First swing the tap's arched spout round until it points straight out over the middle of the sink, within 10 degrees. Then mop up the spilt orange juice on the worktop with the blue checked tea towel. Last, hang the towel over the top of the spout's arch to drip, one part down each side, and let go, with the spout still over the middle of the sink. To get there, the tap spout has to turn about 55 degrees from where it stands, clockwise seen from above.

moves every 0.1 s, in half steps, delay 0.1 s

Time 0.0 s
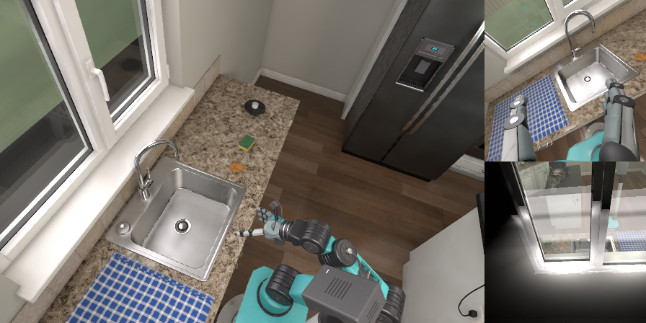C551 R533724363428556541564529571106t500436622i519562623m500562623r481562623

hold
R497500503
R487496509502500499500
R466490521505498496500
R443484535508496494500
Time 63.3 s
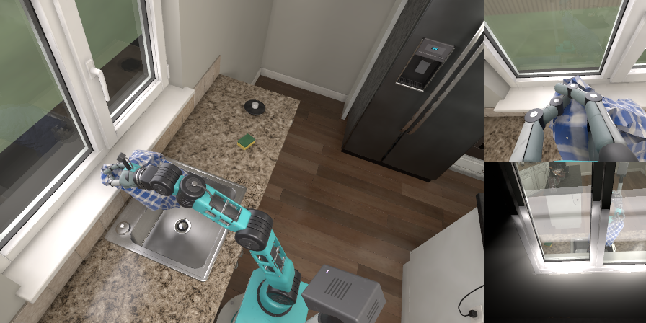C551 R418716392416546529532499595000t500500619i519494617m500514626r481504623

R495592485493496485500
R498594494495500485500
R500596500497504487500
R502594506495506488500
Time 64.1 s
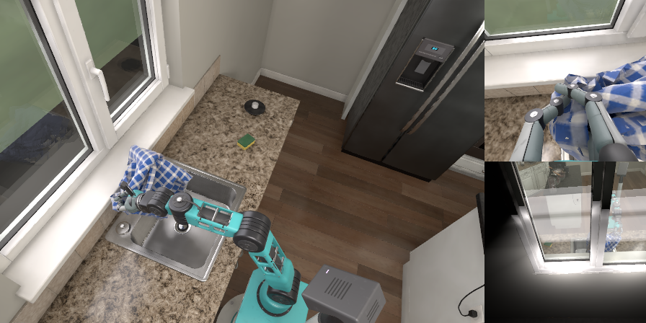C551 R419758394427561532540500592000t500500619i519494618m500514626r481504623

R513588534498518494500t500506497i500506503m500486494r500495497
R516586537499518496500i500504502m500486495r500494497
R515584540500516497500
R516582544499514498500
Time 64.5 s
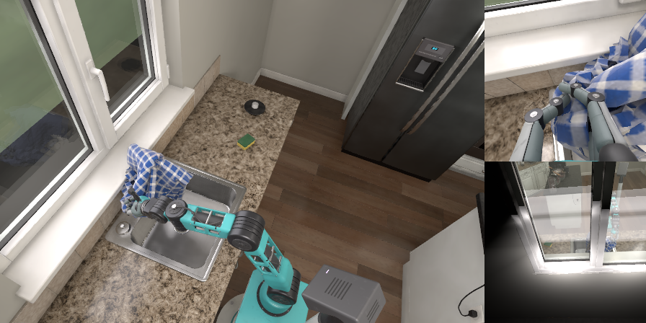C551 R422777403434563540552500586000t500500619i519499620m500514626r481505623

R518580545499514498500
R519574547499512498500
R516566544499510498500t500508496i500499500m500484494r500492496
R514548535499508498500t500510494i500498499m500483493r500490495
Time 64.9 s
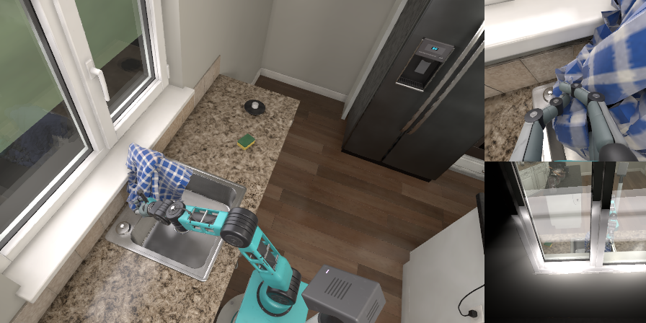C551 R426793413438564545559500581000t500500619i519499621m500514626r481506624

R509534523500506500500t500513493i500497499m500482493r500489495
R506518513t500514491i500496498m500480492r500487494
Rt500516489i500496498m500479491r500486493
Rt500517489i500496498
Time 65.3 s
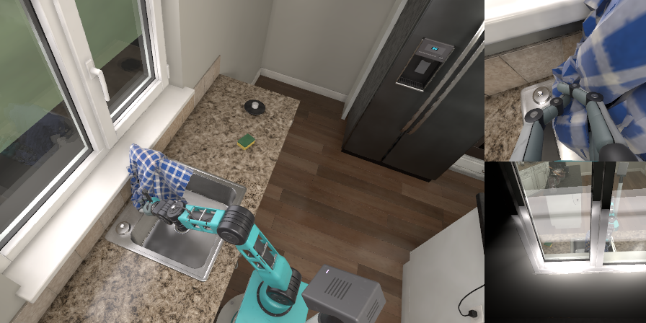C551 R427798416439564547561500579000t500500619i519496619m500514626r481505624

hold
Ri500499499
Rr500486493
hold
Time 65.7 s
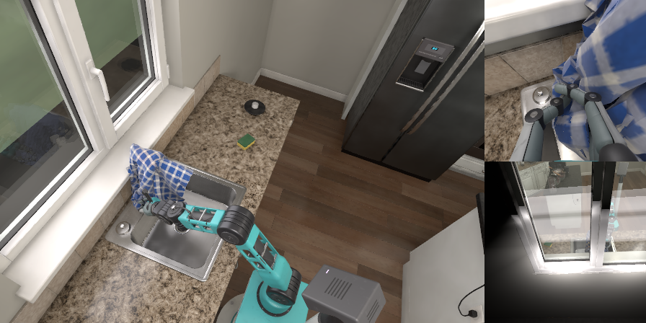C551 R427798416439564547561500579000t500500619i519493617m500514626r481505624

hold
hold
hold
hold
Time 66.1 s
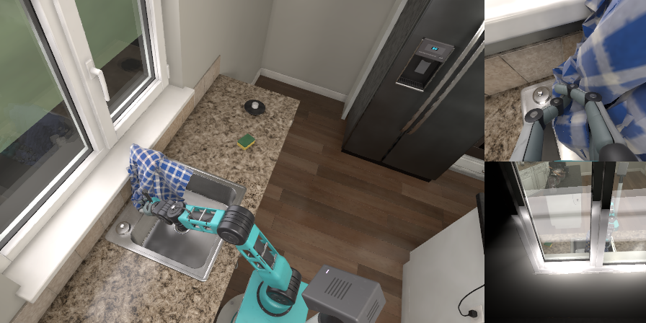C551 R427798416439564547561500579000t500500619i519494617m500514626r481505624

hold
hold
hold
hold
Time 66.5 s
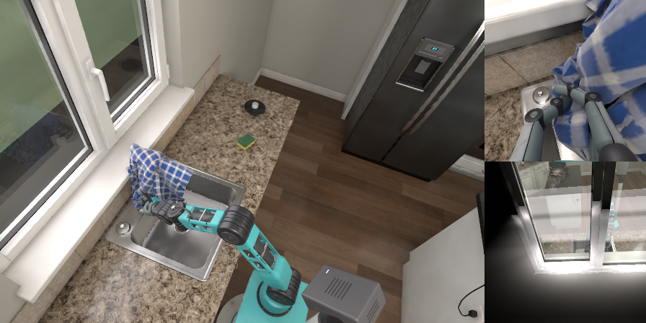C551 R427798416439564547561500579000t500500619i519494617m500514626r481505624

hold
hold
Rt500514490i500502501m500480491r500488494
Rt500502497i500511504m500490495r500498497
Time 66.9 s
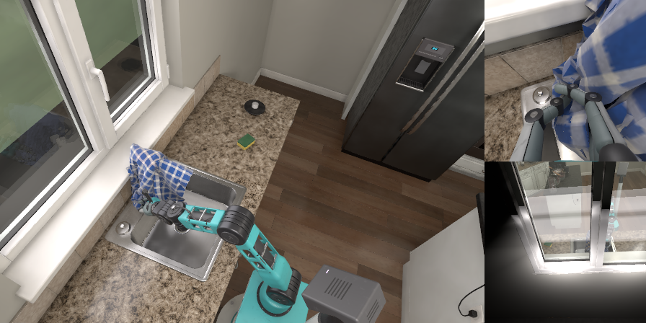C551 R427798416439564547561500579000t500500619i519494618m500514626r481505624

Rt500485502i500522505m500501497r500510499
Rt500479503i500524505m500506498r500513500
Rt500477503m500508498r500514500
Rt500483502i500515502m500507499r500511500
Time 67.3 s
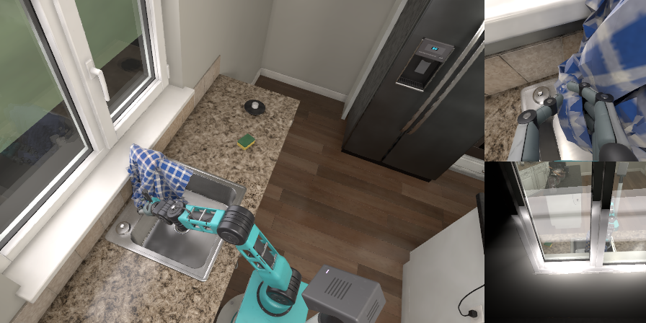C551 R427798416439564547561500579019t500484621i519515623m500518623r481517623

Rt500493501i500511501r500504500
Rt500499500i500508500
R503496492t500498500i500508499m500503500r500502500
R512492474t500495500i500504500m500505501r500505500
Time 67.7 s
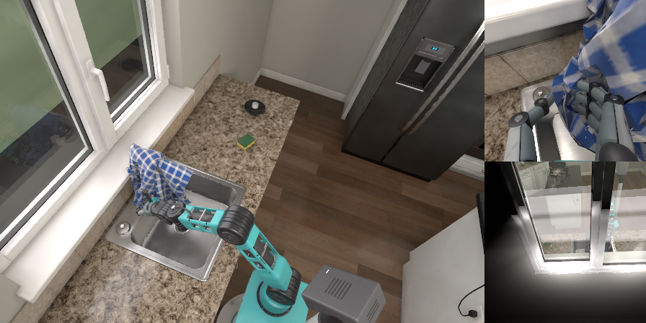C551 R427798415439564547561500579030t500477622i519526623m500522623r481521623

R519488458t500491500i500505500m500508501r500509500
R524486448t500489500i500506500m500510500r500511500
R526482441500498500500t500488500i500509500m500511500r500512500
R528476440500494500500t500487500i500511500m500512500r500512500
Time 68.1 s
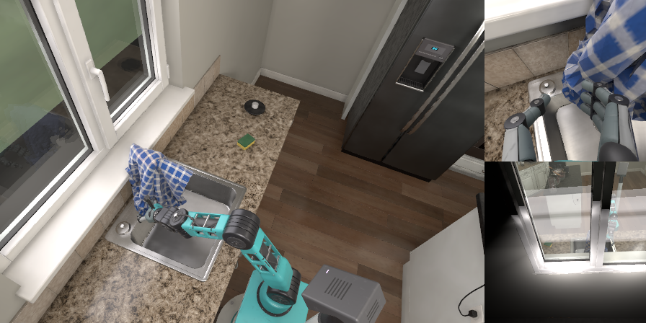C551 R432795404439564547561500580050t500467622i519532623m500532623r481532623

R532470439500490500500t500488500i500511500m500511500r500511500
R535462436500486500500
R538454436500480500500
R539448438501476502500
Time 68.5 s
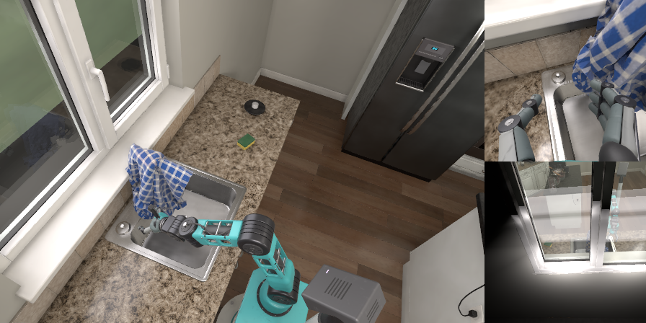C551 R440786390434564540552500586071t500457622i519543623m500542623r481542623

R539442438500472503500
R539440438500470503500
R536446446501472502500
R527460458500478500500
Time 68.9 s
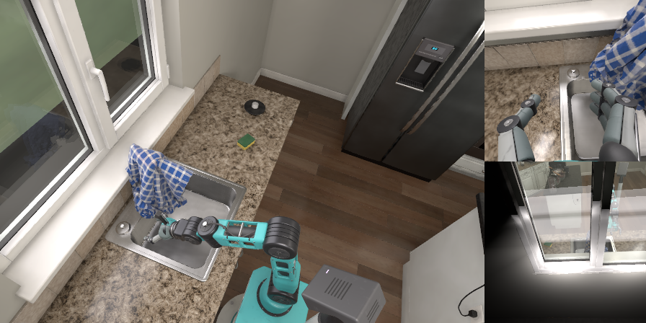C551 R449774376426562525532500595072t500456622i519543623m500543623r481543623

R516474473500486500500
R508488488
hold
R500500500
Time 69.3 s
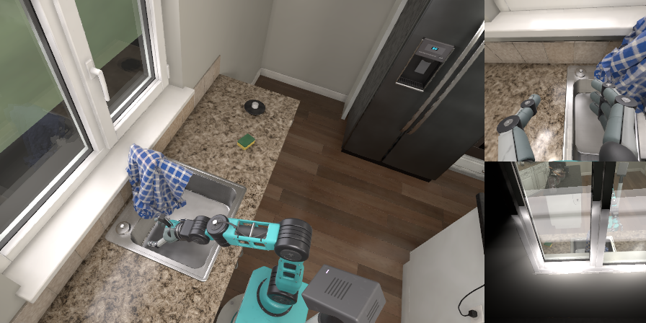C551 R451770373424562521526500597072t500456622i519543623m500543623r481543623

hold
hold
hold
hold
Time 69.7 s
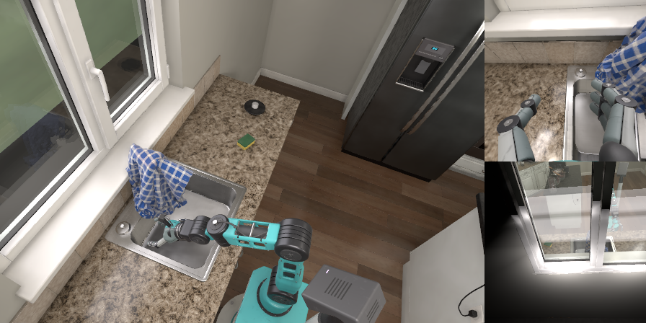C551 R451770373424562521526500597072t500456622i519543623m500543623r481543623

hold
hold
hold
hold
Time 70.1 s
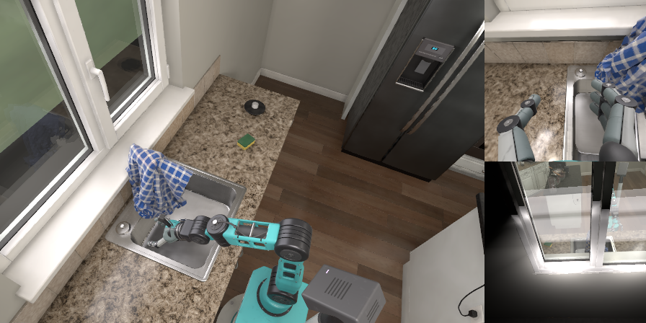C551 R451770373424562521526500596072t500456622i519543623m500543623r481543623

hold
hold
hold
hold
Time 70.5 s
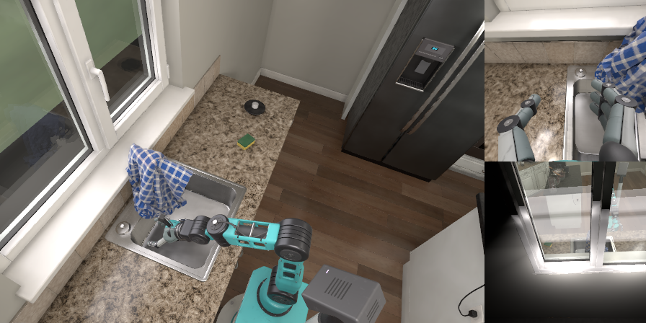C551 R451770373424562521526500596072t500456622i519543623m500543623r481543623

hold
hold
hold
hold
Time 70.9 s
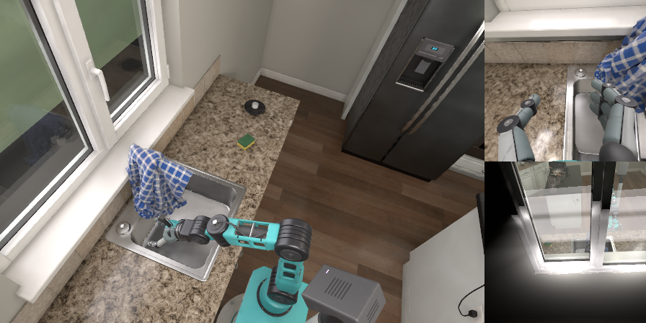C551 R451770373424562521526500596072t500456622i519543623m500543623r481543623

hold
hold
hold
hold
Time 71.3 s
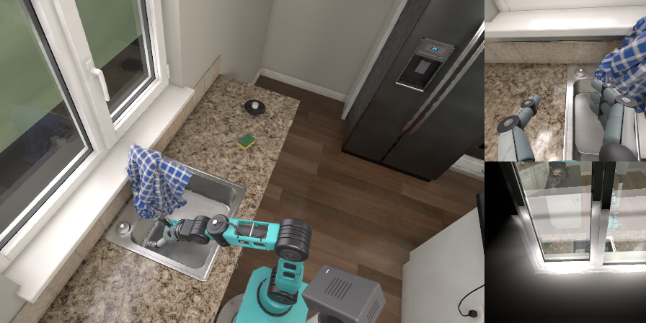C551 R451770373424562521526500596072t500456622i519543623m500543623r481543623

hold
hold
hold
hold
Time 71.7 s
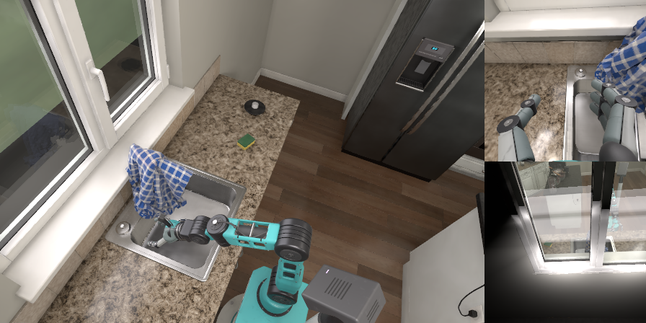C551 R451770373424562521526500596072t500456622i519543623m500543623r481543623

done
